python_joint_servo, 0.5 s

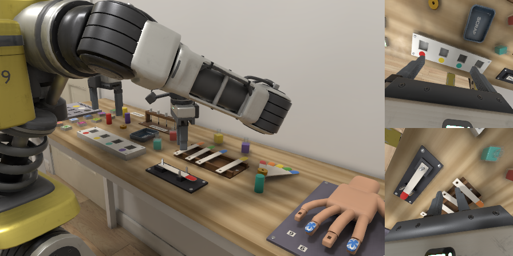R joints 60 32 -73 113 67 -100 115, 370 -91 58, 0 0 -100, 64 76 0, 30. L joints 86 58 -92 128 -95 87 -110, 341 199 118, 0 0 -100, 0 -100 0, 110. Torso joints 401. Base. Camera -247 -576 377, 76 56 -33, 59 -81 1
right.servo_j([1.041, 0.554, -1.272, 1.970, 1.162, -1.740, 2.014])
right.gripper.move(0.030)
left.servo_j([1.507, 1.007, -1.607, 2.232, -1.653, 1.521, -1.914])
left.gripper.move(0.110)
torso.move(0.401)
base.move(0.000, 0.000, 0.000)

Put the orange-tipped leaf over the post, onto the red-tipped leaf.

right.servo_j([1.116, 0.452, -1.340, 1.730, 1.169, -1.649, 1.328])
left.servo_j([1.505, 1.008, -1.608, 2.232, -1.655, 1.519, -1.915])
